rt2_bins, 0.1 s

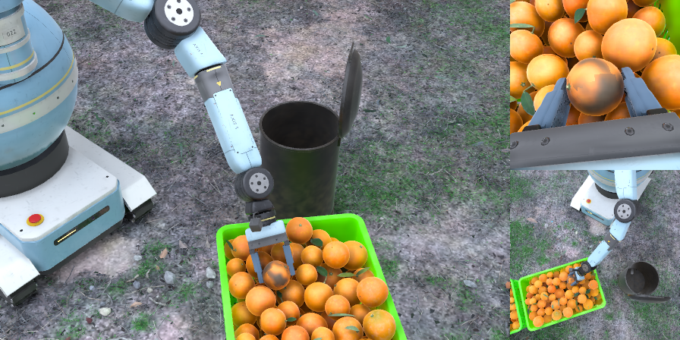R 927 155 268, 62 -34 -71, -64 -75 -20, 67. Camera 1530 -606 1435, -50 57 -65, 75 66 0

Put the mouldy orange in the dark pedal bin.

0 127 128 131 128 128 128 82
